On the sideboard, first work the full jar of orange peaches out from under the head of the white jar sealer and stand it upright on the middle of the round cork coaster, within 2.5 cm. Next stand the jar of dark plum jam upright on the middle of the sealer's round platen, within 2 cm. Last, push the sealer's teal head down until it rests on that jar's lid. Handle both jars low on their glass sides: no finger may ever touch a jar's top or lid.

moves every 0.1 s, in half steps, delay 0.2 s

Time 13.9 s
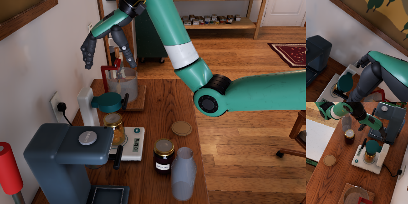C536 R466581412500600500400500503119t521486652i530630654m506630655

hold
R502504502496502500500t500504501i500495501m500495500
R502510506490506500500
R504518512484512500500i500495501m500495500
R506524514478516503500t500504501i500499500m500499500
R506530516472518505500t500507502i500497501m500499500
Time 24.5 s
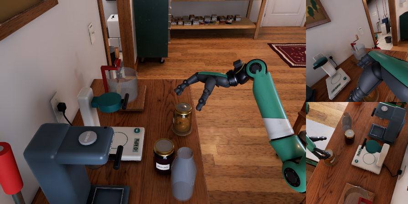C536 R533631432433558455444500583115t522490653i530626655m506626655

R456520421500466500500
R456526421498466500500
R460526429498470502500
R466524439500474502500
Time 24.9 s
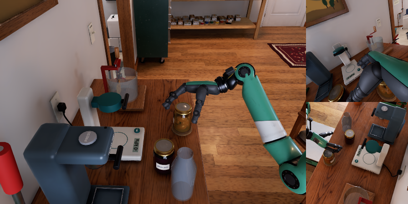C536 R524635414447558439425500566115t522490653i530626655m506626655

R475520453500480500500
R483514466498486500500
R491506482
hold
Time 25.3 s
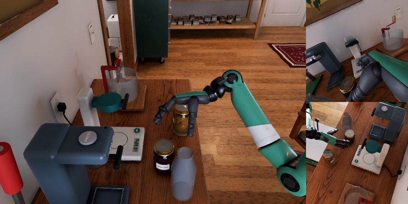C536 R517640401459558430414500551115t522490653i530626655m506626655

hold
hold
R494522488t500505500i500497500m500495500
R485546474
R481566465t500505500i500497499m500495500
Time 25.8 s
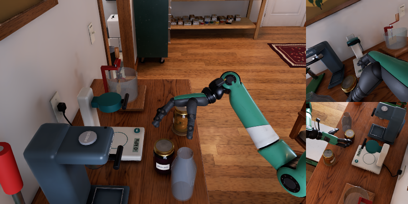C536 R517640400459557429413500550115t522490653i530626655m506626655

R481576463t500504500i500497499m500495500
R481576463t500505500i500496500m500495500
R483566468t500505500i500495500m500495500
R487550476t500504500i500494500m500495500
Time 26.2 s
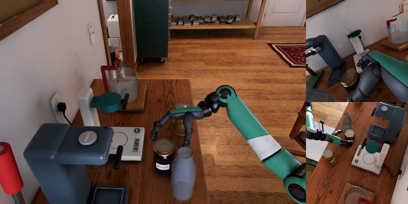C536 R513654393460557428413500549103t522497653i530621654m506619655

R492536484t500504500m500495500
R496518492t500504500i500495500m500495500
Rt500504500i500494500m500495500
Rt500504500i500494500m500495500
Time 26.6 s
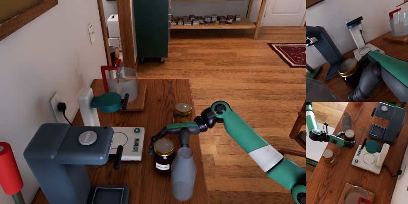C536 R510665387459557429413500549090t522502653i530614654m506613655

Rt500504500i500495500m500495500
Rt500504500i500495500m500499500
Rt500504500i500495500m500501500
Rt500504500i500499500
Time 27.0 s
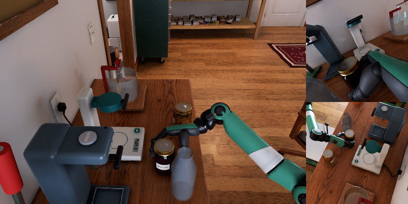C536 R510666387459557429413500550079t522508653i530607654m506607655

Rt499500500m500499500
Rt500509500i500493500m500496500
Rt501519499i500486499m500493499
Rt502526498i500482499m500491499
hold
Rt502527497i500481498m500490499
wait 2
R498488500
R498474502
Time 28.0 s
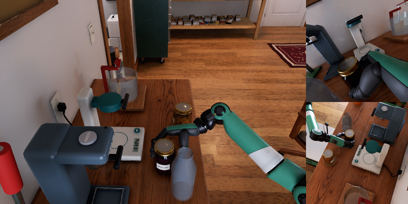C536 R510666387459557429413500550072t522512654i530603654m506605654

R490456508500504500500
R480442515500510500500
R461444523500520500500
R445452534500526500500
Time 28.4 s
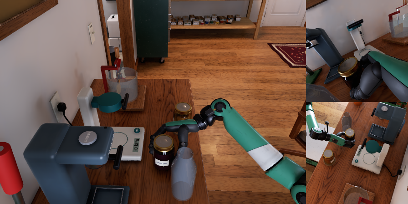C536 R508660388458557430414500552072t520512653i530603654m505605655

R433466538500530500500
R425478540502534502500
R421490540502536502500
R421496540500536502500
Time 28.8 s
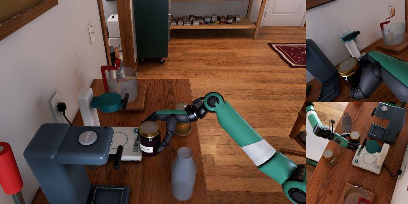C536 R494651396445557439426501568072t520512653i530603654m505605655

R421502540500536500500
R421502540502534500500t505527497
R429500536502532502500
R439500530502528502500
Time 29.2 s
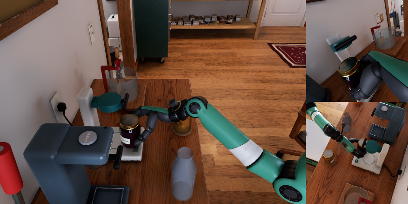C536 R476651405431558456447501584072t520512653i530603654m505605655

R451500523502522500500
R465500519502516500500
R482498511
R496498504500504500500
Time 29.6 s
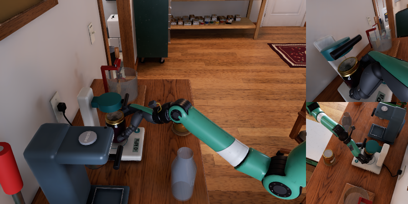C536 R463652412424558469463500593072t521512654i530603654m505605655

hold
R502496500
R502498500
R502512500
R500524500
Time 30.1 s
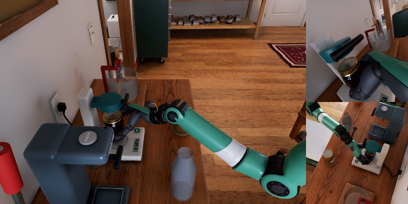C536 R462652413423558471465500594072t521512654i530603654m505605655

R500524500
R502512500
R502504500
hold
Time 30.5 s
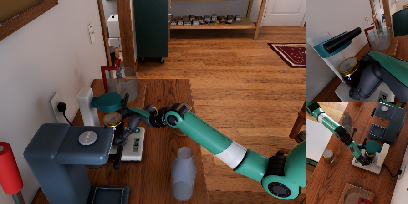C536 R462657413423558471465500594072t521512654i530603654m505605655

R502500500500500500500
hold
R500502500t502521498i499486499m500494499
Rt501507500i500495500m500498500
R500500500t500499500i500501500m500501500
Rt500499500i500502500m500502500
Rt500499500i500502500m500502500
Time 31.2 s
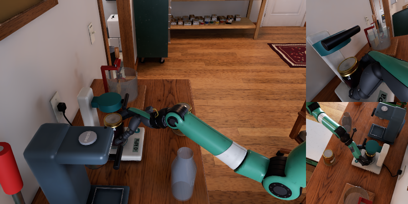C536 R462657413423557472465500594074t522510654i530603654m505605655

Rt500499500i500502500m500503500
Rt500495500i500506500m500505500
Rt499495500i500506500
Rt499497500
R502498502t499498500i500503500m500503500
R516494506t500496500i500505500m500505500
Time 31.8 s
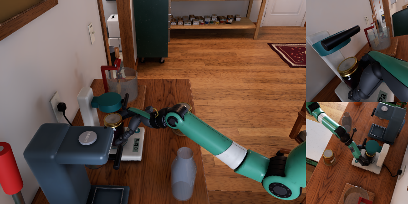C536 R462657413423557472465500594085t522505654i530610655m505611655

R534486509500502500500
R552466511500506500500
R564446508500512500500
R570432498500516498500
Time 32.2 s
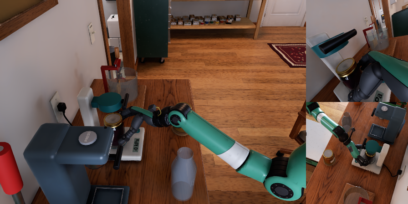C536 R466656414423557472466500594094t521501654i530615655m505615655

R568422488500516498500
R563416478500516498500
R555414470500516498500
R539406467500514498500
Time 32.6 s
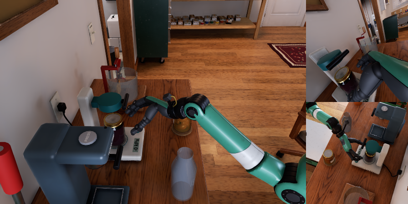C536 R480641414421558481476500597095t522500654i530616655m505616655

R521402467500512498500
R495400468500510498500
R469406469
R441422470
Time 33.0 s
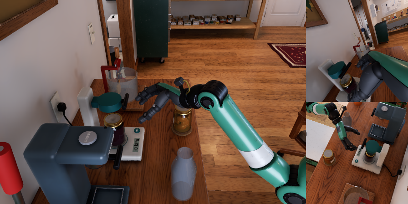C536 R490621408420559490488500599095t522500654i530616655m505616655

R421440472500496500500
R413466476500494500500
R419490482500494500500
R438506488500494502500
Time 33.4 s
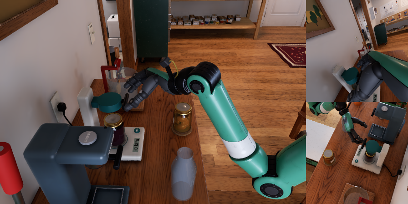C536 R478604402420559491489500599095t522500654i530616655m505616655

R458514491
R480512497
hold
R502502500
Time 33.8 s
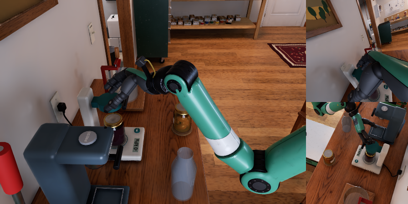C536 R464604398420559488486500599095t522500654i530616655m505616655

hold
R500502500
R500512500
R500524500
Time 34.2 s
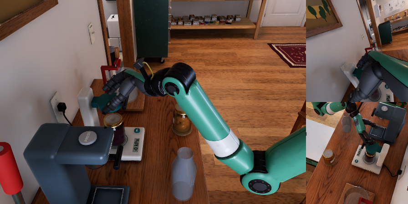C536 R463605398420559488486500599095t522500654i530616655m505616655

R500534500
R500540500
R500550500
R498560500
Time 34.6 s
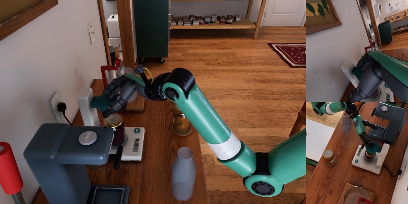C536 R463610398420559488486500599095t522500654i530616655m506616654

R498556500
R498550500
R500546500m497501501
R500540500
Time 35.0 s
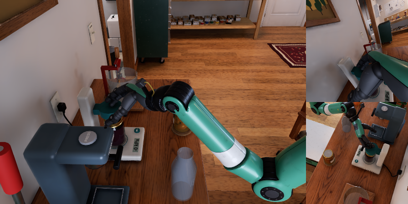C536 R463619399419558489486499599095t522500654i530616655m507615654

R498534500m497502501
R498528500
R498526498m495502501
Rm495503501
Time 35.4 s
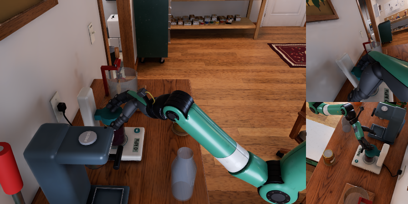C536 R463625399419558490486498599095t522500654i530616655m508615654

R496524500m494503501
hold
R498520500t500497500i500503500m493507501
R502502500t500491500i500509500m492514501
R508478502t500487499i500510500m491522500
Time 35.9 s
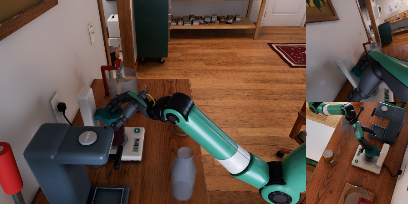C536 R464626399419558491486496599095t522500654i530616655m509615654

R522452505i500507500m492520498
R540432507i500505499m498509498
R556430510m504497500
R564436510t500499500m506494501
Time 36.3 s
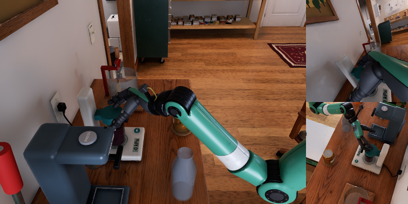C536 R466620399420559489486499599119t521488652i530627654m500635654

R564448510m505495501
R560460508
R550472507
R538482505m500499500
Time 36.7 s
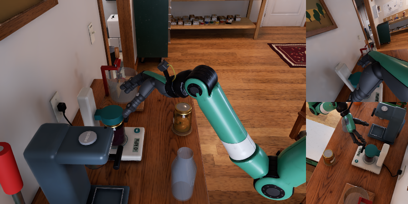C536 R480607401420558488486500599119t521486652i530628654m505632654

R520492503
hold
hold
hold
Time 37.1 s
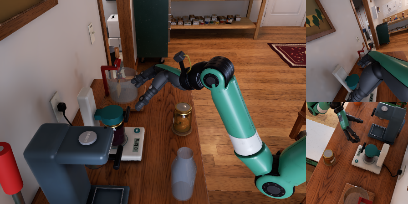C536 R488602402420558488486500599119t521486652i530628654m506631654

hold
hold
hold
hold
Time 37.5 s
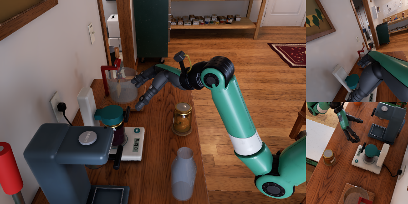C536 R488602402420559488486500599119t521486652i530628654m506631654

hold
hold
hold
hold
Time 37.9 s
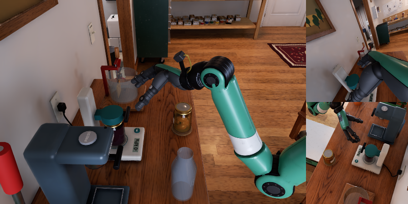C536 R488602402420559488486500599119t521486652i530628654m506631654

done
